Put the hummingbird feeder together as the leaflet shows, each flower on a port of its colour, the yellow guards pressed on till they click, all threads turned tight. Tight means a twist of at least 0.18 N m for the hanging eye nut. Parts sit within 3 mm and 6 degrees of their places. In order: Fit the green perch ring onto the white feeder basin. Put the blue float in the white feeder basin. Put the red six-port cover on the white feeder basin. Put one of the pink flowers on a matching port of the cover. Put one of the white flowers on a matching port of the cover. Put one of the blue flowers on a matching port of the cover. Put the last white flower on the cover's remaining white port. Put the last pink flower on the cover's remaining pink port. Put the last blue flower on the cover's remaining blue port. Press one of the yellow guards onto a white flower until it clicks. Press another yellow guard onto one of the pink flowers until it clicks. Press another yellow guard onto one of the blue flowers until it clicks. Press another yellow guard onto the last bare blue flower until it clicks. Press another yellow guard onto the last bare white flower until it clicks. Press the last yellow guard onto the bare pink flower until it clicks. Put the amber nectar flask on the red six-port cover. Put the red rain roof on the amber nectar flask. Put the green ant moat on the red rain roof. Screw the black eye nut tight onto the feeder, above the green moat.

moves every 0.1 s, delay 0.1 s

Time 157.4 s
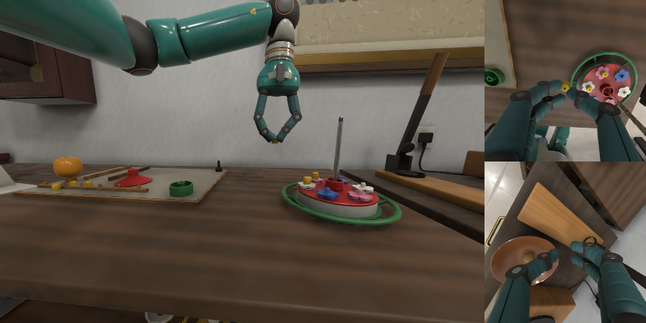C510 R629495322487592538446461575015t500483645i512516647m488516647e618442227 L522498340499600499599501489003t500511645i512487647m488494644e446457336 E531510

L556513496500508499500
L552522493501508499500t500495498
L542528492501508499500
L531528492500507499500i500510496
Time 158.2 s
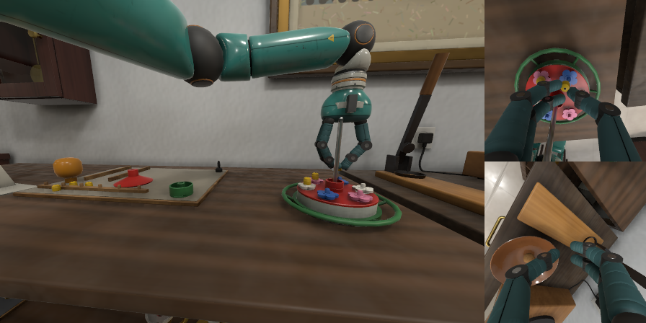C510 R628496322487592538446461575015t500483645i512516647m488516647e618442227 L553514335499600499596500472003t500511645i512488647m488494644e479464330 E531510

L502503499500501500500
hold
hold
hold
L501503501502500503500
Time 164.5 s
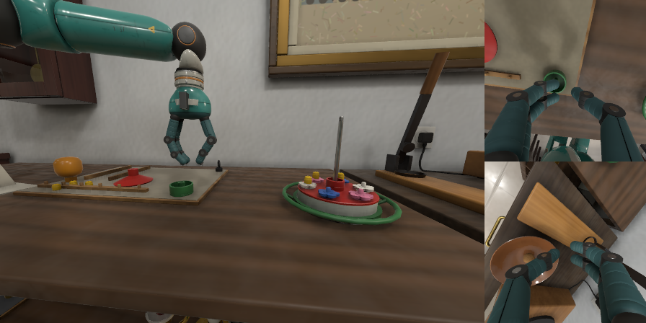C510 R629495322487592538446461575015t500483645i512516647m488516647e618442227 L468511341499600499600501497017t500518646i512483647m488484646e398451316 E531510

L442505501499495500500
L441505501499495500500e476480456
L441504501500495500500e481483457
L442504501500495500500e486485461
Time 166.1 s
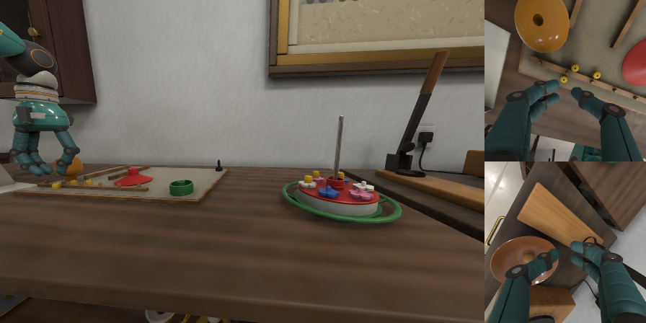C510 R630495324487592538446461575015t500483645i512516647m488516647e620442229 L388519344501600499598500518017t500518646i512483647m488484646e379435275 E531510

hold
hold
L500509500
L499519499
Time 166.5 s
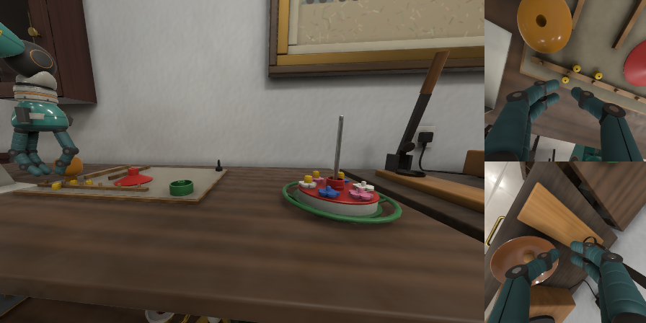C510 R630495324487592538446461575015t500483645i512516647m488516647e620442229 L388519344500600499598500518017t500518646i512483647m488484646e379435275 E531510

L500520499
L500515500
L500509500
L500505500
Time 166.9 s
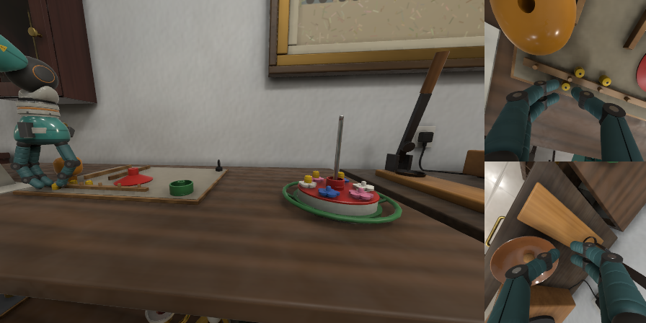C510 R630495324487592538446461575015t500483645i512516647m488516647e620442229 L388527344500600498598500518017t500518646i512483647m488484646e380436277 E531510

hold
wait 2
Lt500494500i500506500m500504501
hold
Li500506499m500505500
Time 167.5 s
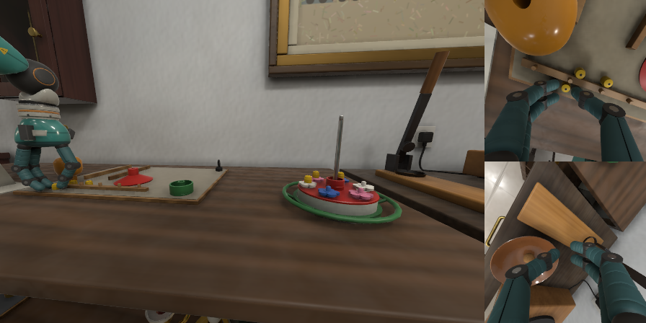C510 R630495324487592538446461575015t500483645i512516647m488516647e620442229 L388528344500600498598500518016t500517646i512484647m488484647e380436278 E531510

Lt500496498i500504498m500503498
Lt500490495i500509496m500507497
Lt500487493i500511495m500509496
Lt500489495
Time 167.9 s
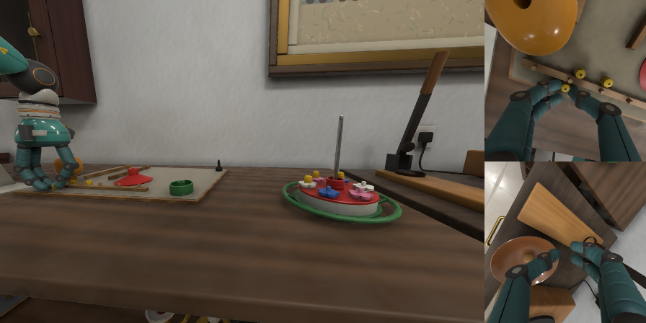C510 R630495324487592538446461575015t500483645i512516647m488516647e620442229 L388528344500600498598500518006t500512645i512487647m488490645e380436278 E531510

Lt500490496i500512495
Li500514494
L500500500
L500496500
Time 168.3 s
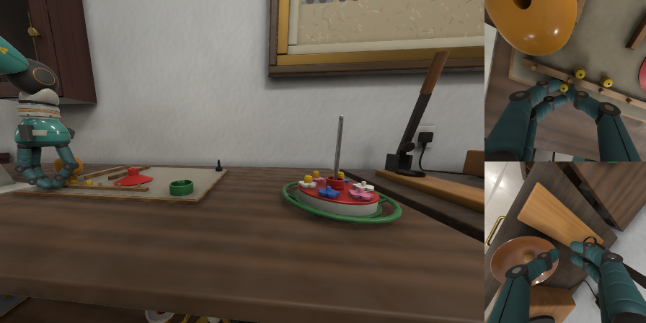C509 R630495324487592538446461575015t500483645i512516647m488516647e620442229 L388528344500600499598500518001t500509644i512486647m488497643e380436278 E531510

L501489500500499500500
L509485500500497500500t500493497i500513495m500499500
L522485498500493500500e500498496
L536487497500488500500t500494498m500499501e501497499
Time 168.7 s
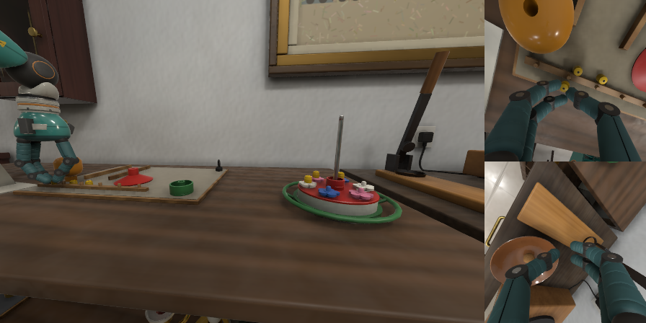C510 R630495324487592538446461575015t500483645i512516647m488516647e620442229 L389524344500600499598500520001t500509644i512486647m488497643e380435277 E531510

L547488496500484501500e502497504
L554491496500481501500
L557493496500480500500t500495498i500511496m500499501
L557495496500480499500t500498499i500506498m500496502
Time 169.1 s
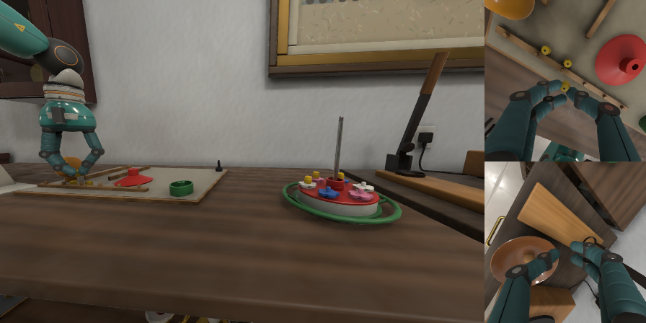C510 R629495322487592538446461575015t500483645i512516647m488516647e618442227 L407518341500600499591501542002t500510645i512487647m488496644e379433277 E531510

L558496496500480499500t500499500m500495502
L558496495499480500500
L559497495499480500500e509518536
L558497494500480500500i500505498e511522539
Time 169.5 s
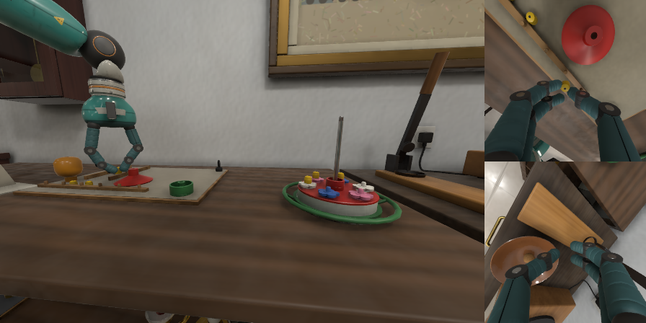C510 R629495322487592538446461575015t500483645i512516647m488516647e618442227 L432516339500600499575500566005t500512646i512487647m488491645e382435288 E531510

L558497493501480500500
L557497492500481500500
L557498491500481500500
L558498491500480500500
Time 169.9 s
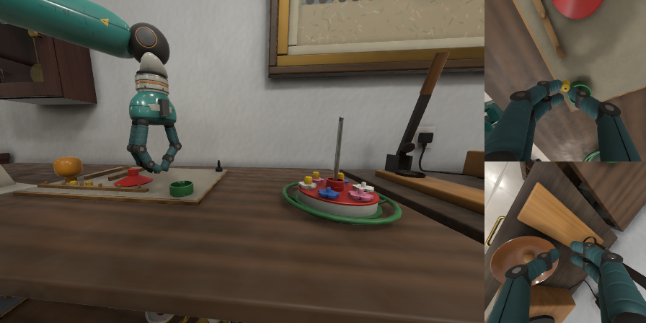C510 R629495322487592538446461575015t500483645i512516647m488516647e618442227 L457515336500600499553501585006t500512646i512487647m488491646e389446306 E531510

L558498489500480499500
L558499489500480499500
L557499488500480500500e553519535
L557500488500481500500e558515529
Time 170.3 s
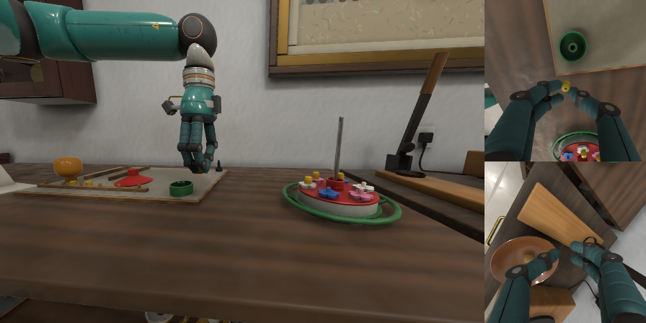C510 R629495322487592538446461575015t500483645i512516647m488516647e618442227 L483514331501600499526500596006t500512646i512488647m488491646e407458324 E531510

L557500488501481500500e559512523
L557500488500481500500
L558500488500481499500
L555503488500482500500
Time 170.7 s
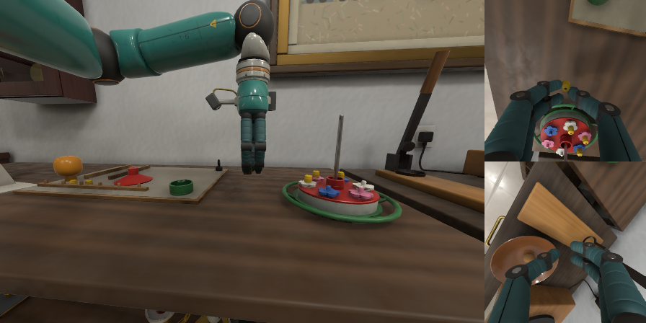C510 R630494324487591538446461575015t500483645i512516647m488516647e620442229 L510513327501600500498500600006t500512646i512488647m488491646e435464336 E531510

L554501490501482500500
L548501491501484499500
L537501493500488499500
L527501494500491499500
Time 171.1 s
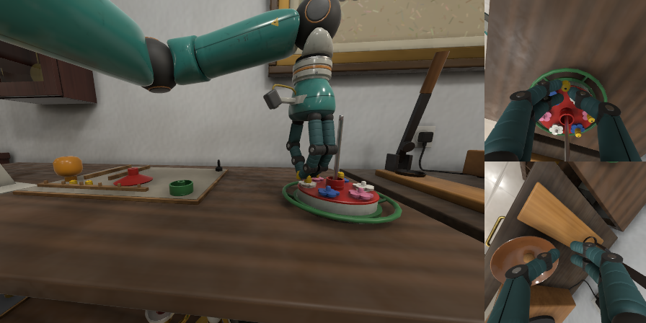C510 R630495324487592538446461575015t500483645i512516647m488516647e620442229 L532514322501600500472500596006t500512646i512488647m488491646e459467337 E531510

L518500496500494499500
L510500498
L505501500500499500500
L503501500501499500500
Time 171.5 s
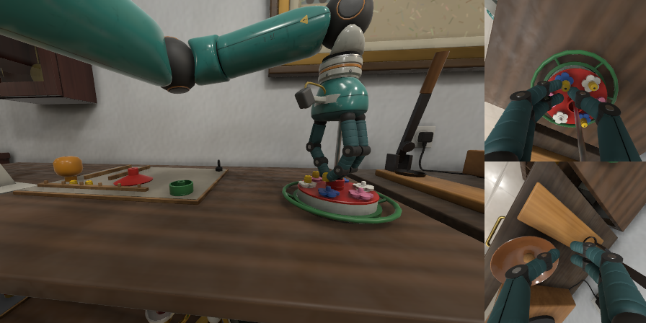C509 R630495324487592538446461575015t500483645i512516647m488516647e620442229 L541514320501600500463501593006t500512646i512488647m488491646e468467336 E531510

hold
hold
hold
L499503499499500498500
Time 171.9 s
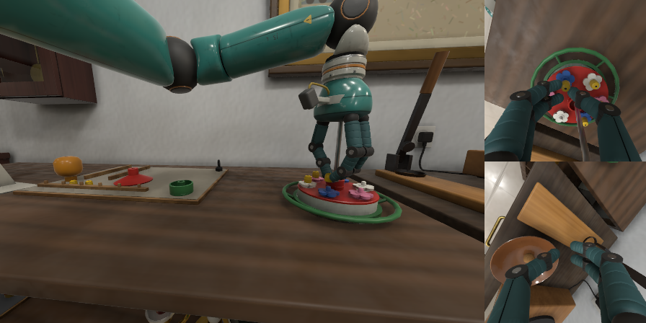C510 R630495324487592538446461575015t500483645i512516647m488516647e620442229 L542515320501600501462500593006t500512646i512488647m488491646e469467336 E531510

L498505499499500496500
L498506500
L500505500
L501504500
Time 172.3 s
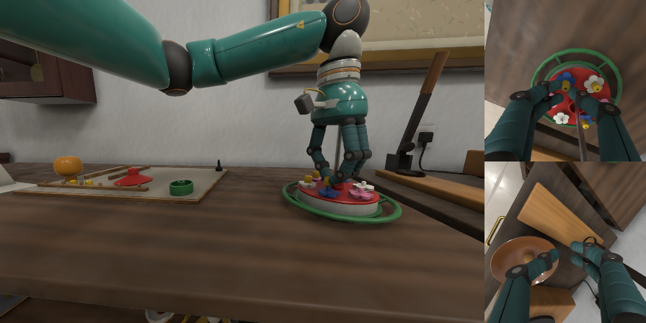C510 R630495324487592538446461575015t500483645i512516647m488516647e620442229 L541516320505600500462502593006t500512646i512488647m488491646e466469336 E531510

L500503500
L500504500
L500504500
L500504500
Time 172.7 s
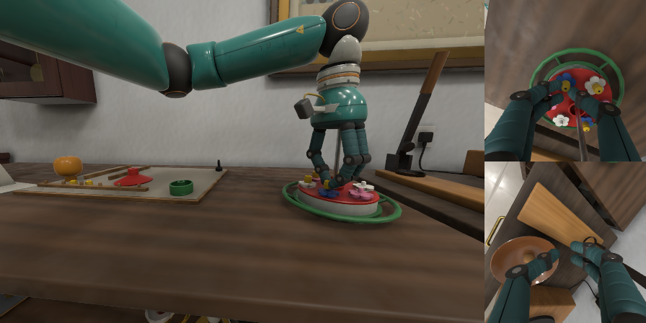C510 R630495324487592538446461575015t500483645i512516647m488516647e620442229 L542518320505600500462502593006t500512646i512488647m488491646e466469336 E531510

L500503500
L500504500i500504499
L500504500
L500505500t500496498
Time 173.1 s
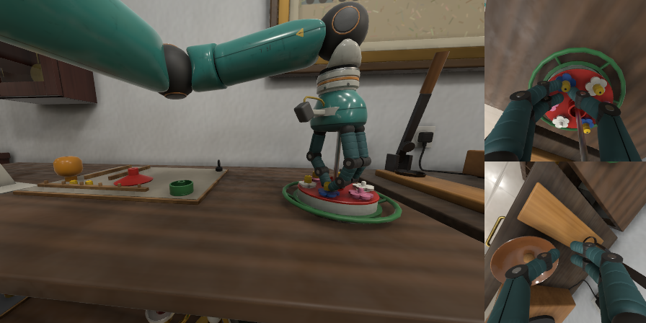C509 R630495324487592538446461575015t500483645i512516647m488516647e620442229 L542519320505600500462502593006t500512646i512488646m488491646e466470337 E531510

Lt500495498i500505499m500501500
L499506499i500506498m500501499
L499506499t500493497i500508497m500503498
Lt500492497i500509497
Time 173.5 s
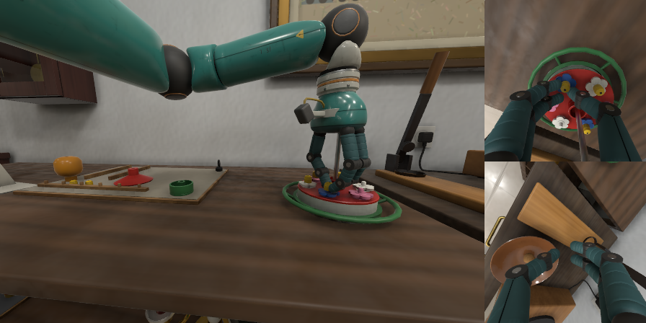C509 R630495324487592538446461575015t500483645i512516647m488516647e620443229 L542520320505600500462502593005t500512645i512487647m488491646e466470337 E531510

Lt500491496i500509497m500503499
Lt500489495i500511496m500504499
Li500512496
hold
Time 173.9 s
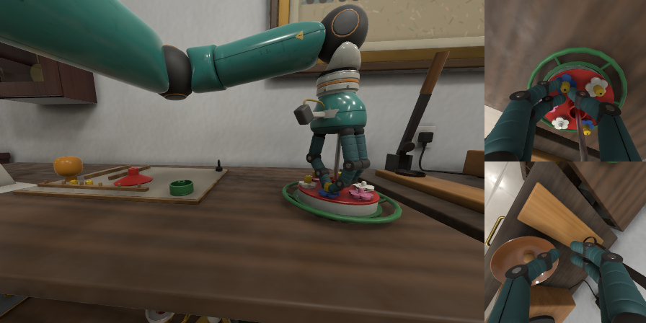C509 R630495324487592538446461575015t500483645i512516647m488516647e620443229 L542520320505600500462502593003t500511645i512487646m488495644e466470337 E531510

hold
L499501499
L499498499t500490496i500511497
L499496499
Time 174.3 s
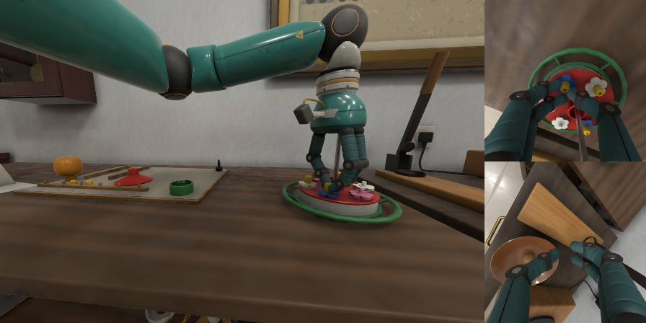C509 R630495324487592538446461575015t500483645i512516647m488516647e620443229 L542519320505600500462502593001t500510644i512487647m488497643e466470337 E531510

L499496499t500493498i500511497m500498501
L500496499t500495498i500508497m500496501
Lt500498499i500505498m500494502
hold
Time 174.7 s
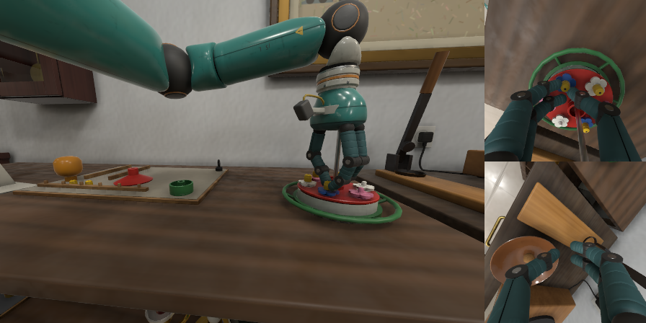C510 R630495324487592538446461575015t500483645i512516647m488516647e620442229 L541518320505600500462502593003t500511645i512487647m488494644e466470336 E531510

hold
Lt500497499m500498501
Lt500496499
Lt500497499i500504499m500500501
L500501500t500499500i500501500m500501500
L499502500t500501500i500499500m500500499
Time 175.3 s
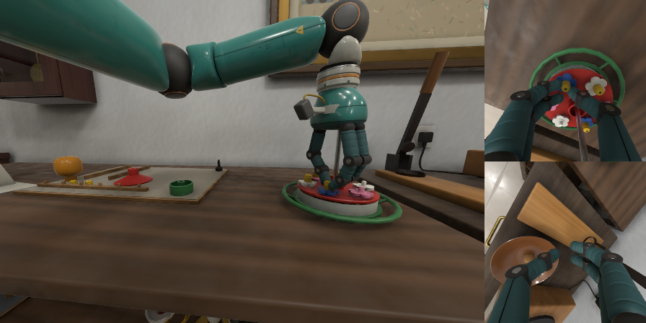C510 R630495324487592538446461575015t500483645i512516647m488516647e620442229 L541518320505600500462502593007t500513646i512487647m488490646e466469336 E531510

Lt500502500i500498500m500498500
Lt500504500i500497500m500496500
Lt500504500i500496500m500496500
Lm500496500
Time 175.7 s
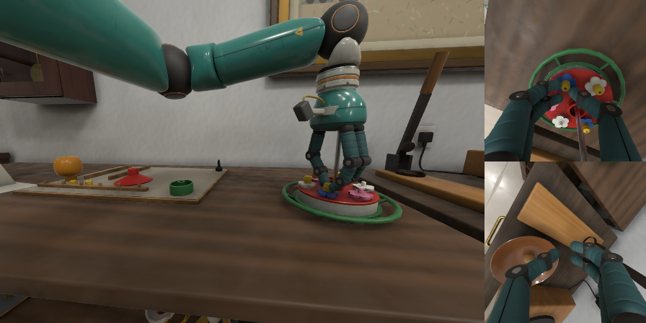C510 R630495324487592538446461575015t500483645i512516647m488516647e620442229 L541519320505600500462502593010t500515646i512485647m488489645e466470337 E531510

Li500499499m500496500
L500499500m500497501
L499493500m500498501
L495487500500499500500m500498501
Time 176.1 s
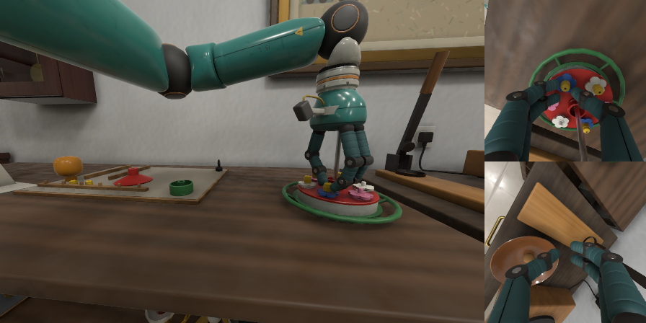C510 R630495324487592538446461575015t500483645i512516647m488516647e620442229 L541519320505600500462502593016t500518646i512483647m488485646e466470337 E531510

L483485501500495501500
L469487503500491501500
L457490507500488501500e459488503
L448494510500486501500
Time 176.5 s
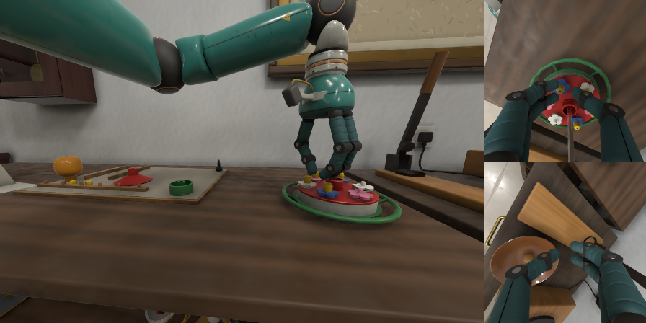C509 R630495324487592538446461575015t500483645i512516647m488516647e620442229 L534513320504600500456502590017t500518646i512483647m488483646e459467338 E531510

L444498512500485501500
L444501513500484501500
L444501515500483501500
L444502515499483501500
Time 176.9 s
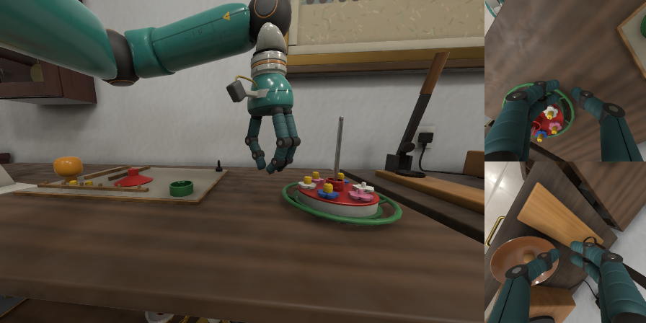C510 R629495322487592538446461575015t500483645i512516647m488516647e618442227 L509511324503600502437501578017t500518646i512483647m488483646e434462335 E531510

L443503514499484501500
L444503514500484501500
L444503514500484501500
L444504514499484501500
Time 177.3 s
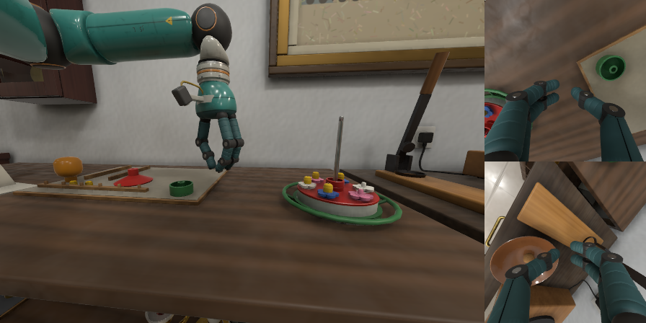C510 R629495322487592538446461575015t500483645i512516647m488516647e618442227 L484512331502600502420501560017t500518646i512483647m488483646e408457325 E531510

L444504514499484501500
L444504514500484501500
L444504513500484501500
L444504513500484500500e480479461
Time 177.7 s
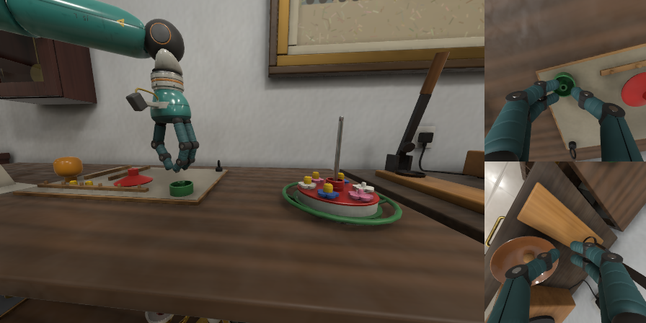C510 R629495322487592538446461575015t500483645i512516647m488516647e618442227 L460514337501600501408501538017t500518646i512483647m488483646e390446307 E531510

L444504514500484500500
L445504514500484500500
L443504513500484501500
L444504513500484501500
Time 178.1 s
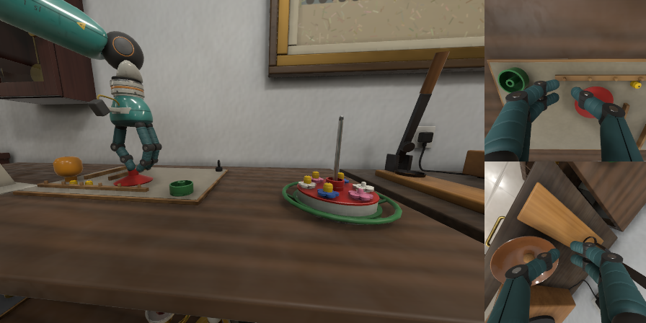C509 R630496324487592538446461575015t500483645i512516647m488516647e620443229 L437516344501600501401501515017t500518646i512483647m488483646e385438293 E531510

L447504513500484501500e495494484
L450504512500485500500e496498489
L458503510500488500500e498499493
L467502508500491501500
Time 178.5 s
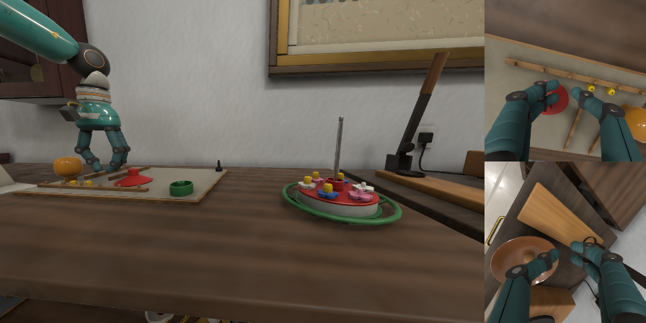C510 R629495322487592538446461575015t500483645i512516647m488516647e618442227 L412518348501600501400501492017t500518646i512483647m488483646e381435284 E531510

L478501506500494501500
L486501503501496501500
L492501502501498500500
L496500501500499500500
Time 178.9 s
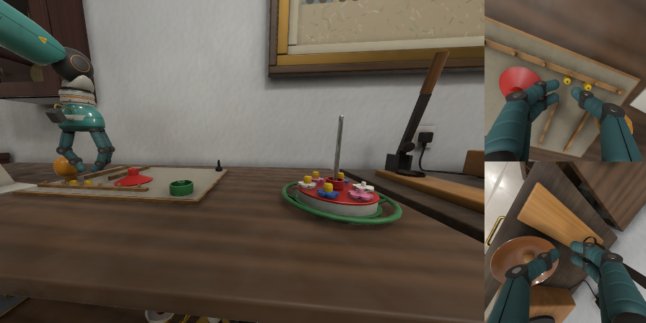C510 R630495324487592538446461575015t500483645i512516647m488516647e620443229 L402519352500600501402500481017t500518646i512483647m488483646e383435284 E531510

hold
hold
L501510500
L501519500
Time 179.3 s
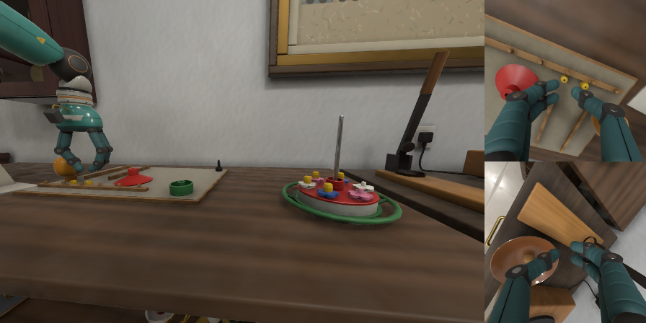C510 R630495324487592538446461575015t500483645i512516647m488516647e620443229 L401519353500600501402500480017t500518646i512483647m488483646e383435284 E531510

L501520500
L501515500
L500509500
L500505500
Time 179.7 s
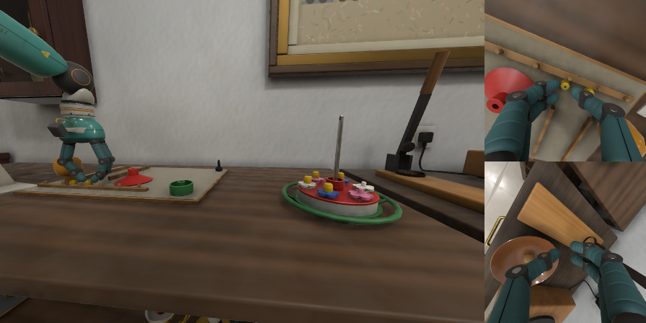C510 R630496324487592538446461575015t500483645i512516647m488516647e620443229 L402527353500600501402500480017t500518646i512483647m488483646e383436287 E531510

hold
hold
hold
L501499500t500494499i500505500m500505500
hold
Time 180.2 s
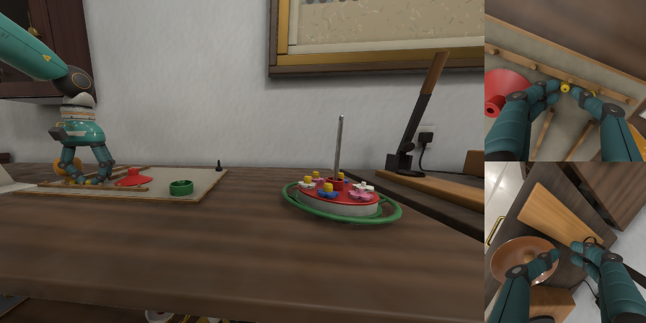C510 R630496324487592538446461575015t500483645i512516647m488516647e620443229 L402528353500600501402500480017t500517646i512483647m488483646e383436287 E531510

L501499500i500505500m500505500
Li500502499m500502499
Lt500491496i500507497m500506497
L500499500t500485493i500512495m500510496
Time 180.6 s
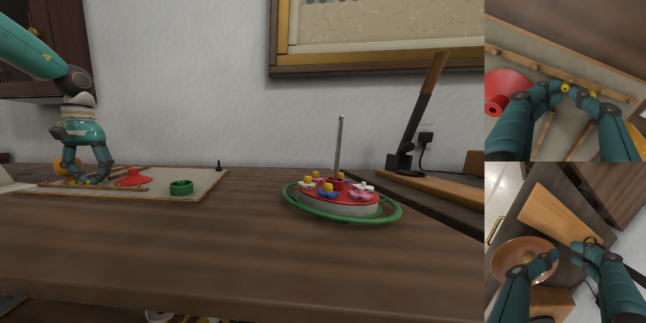C510 R630496324487592538446461575015t500483645i512516647m488516647e620443229 L402527353500600501402500480008t500513645i512487647m488488646e383436287 E531510

L501493500t500485493i500513495m500510496
L504486500500502500500i500515494
L515482500500510500500t500489495
L528481500500518500500t500491497i500514495m500501500e498503500
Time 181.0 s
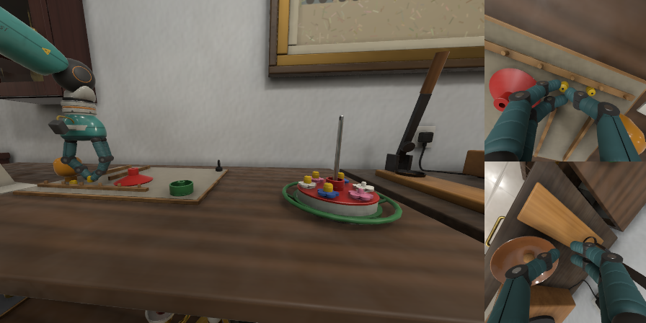C510 R630495324487592538446461575015t500483645i512516647m488516647e620443229 L404523353500600501401500483000t500508643i512486647m488497642e383435286 E531510

L540481499500524500500t500492497i500513495
L548481500500529500500t500493497i500512495m500499500
L551482500499531500500t500495498i500511496m500498501
L552484501499532500500t500497499i500510497m500497502
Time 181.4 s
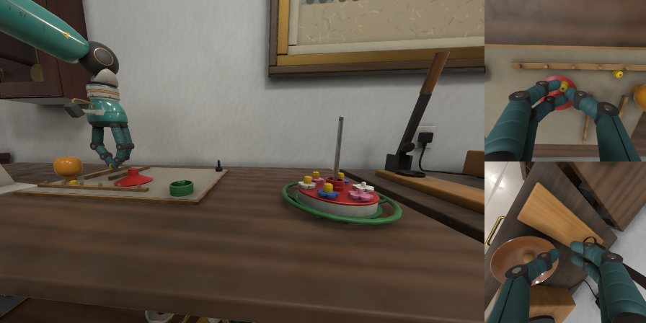C510 R629495322487592538446461575015t500483645i512516647m488516647e618442227 L420514351500600501402500522000t500508644i512486647m488497643e382436287 E531510

L552485502500532500500t500498499i500509497m500497502
L552486503500531499500t500498499i500508497m500497501
L552487503500532499500t500498499i500507497m500497501
L551488503500531500500t500498500i500506498m500497501
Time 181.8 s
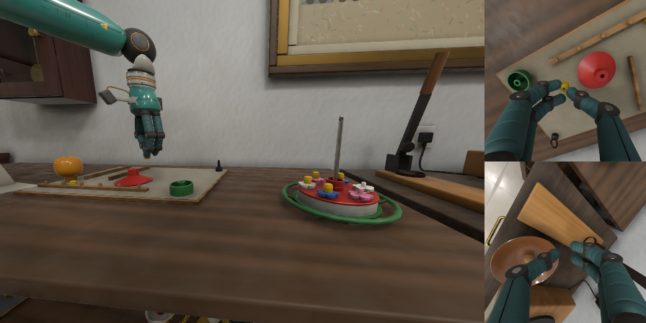C509 R630496324487592538446461575015t500483645i512516647m488516647e620443229 L445508353501600501423500564003t500510645i512486647m488494645e388443301 E531510

L551489503500531500500t500498499i500507497
L551490503499531500500t500496498m500499500
L551490503499532500500t500495498m500501500e534515534
L550491503500532499500i500507498
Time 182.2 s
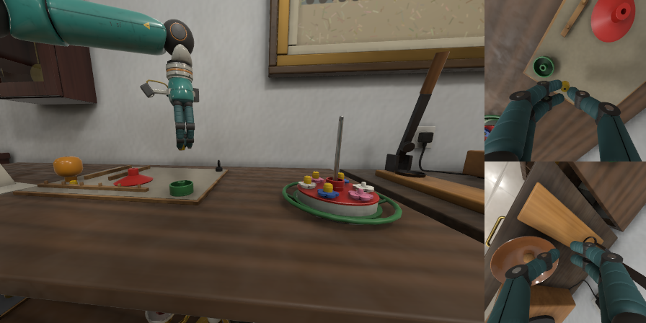C509 R630496324487592538446461575015t500483645i512516647m488516647e620443229 L467504354501600500461500592005t500511645i512487646m488491645e399452317 E531510

L550491502500532499500t500493497i500508497m500503499
L549492501500531500500i500509497
L548492501500531499500t500494498i500508497m500501499
L547493501500531499500t500496498
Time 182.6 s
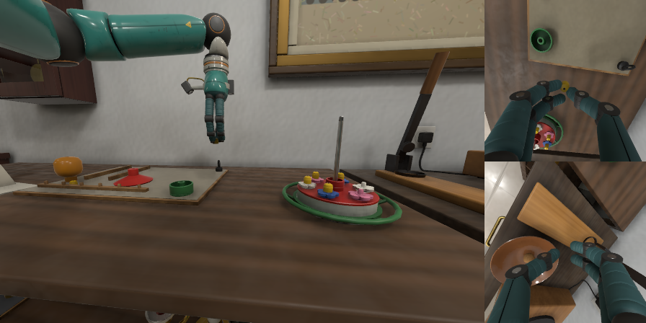C510 R629495322487592538446461575015t500483645i512516647m488516647e618442227 L487499353501600499509501600003t500510645i512487647m488494645e415456328 E531510

L546494500501531500500t500496499i500507498
L546495500501532500500m500499501
L544496499500532499500i500508497e541495507
L542497498500532499500e540490504
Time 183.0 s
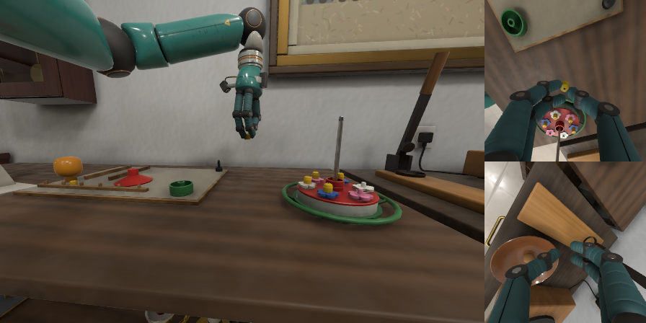C510 R629495322487592538446461575015t500483645i512516647m488516647e618442227 L507496353500600499554501584003t500511645i512487647m488493645e435459335 E531510

L540497497500531500500t500497499i500506498m500499501e537493501
L539498496500531500500t500498499i500505498m500498500
L538500495500532499500
L536502494500532499500t500499500i500504499m500498501
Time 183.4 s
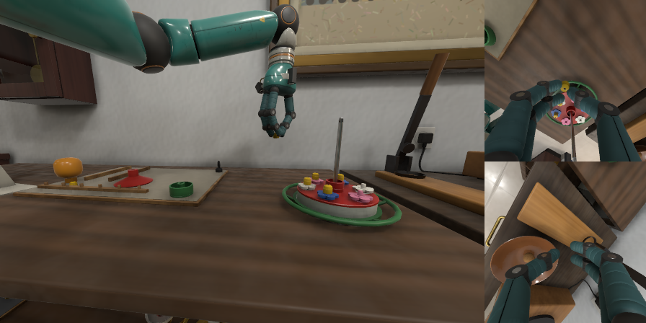C510 R628495322487592538446461575015t500483645i512516647m488516647e618442227 L525496351500600498586501550005t500511646i512487647m488492645e452456335 E531510

L534501493501531499500t500498499m500499501
L532503491501531499500t500496498i500505498
L529505490500532499500t500496498
L527507488500532500500t500497499i500504498
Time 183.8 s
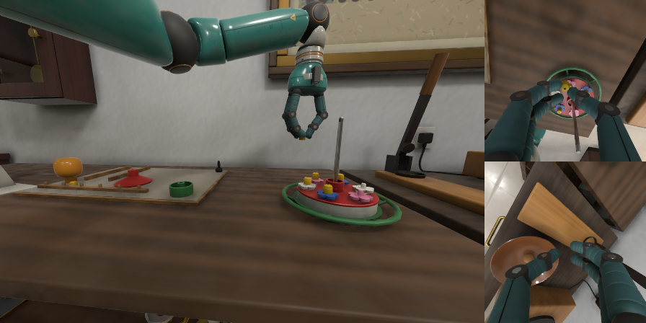C510 R629495322487592538446461575015t500483645i512516647m488516647e618442227 L539497348500600499600500505005t500511645i512487647m488490646e467457334 E531510

L524509486500532500500
L521510485500532499500t500497499i500506498m500501499
L519512483500532499500
L516514481500531500500
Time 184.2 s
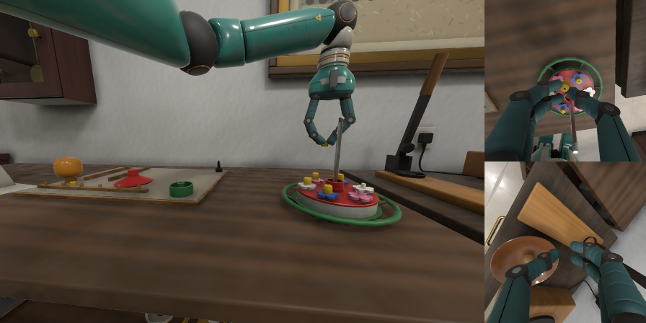C510 R628495322487592538446461575015t500483645i512516647m488516647e618442227 L549501342499600499591500458005t500511646i512487647m488491646e476459331 E531510

L513516479500531500500t500496498
L511517478500532499500
L509517478500531499500t500495498m500501500
L507516479500528500500i500507498
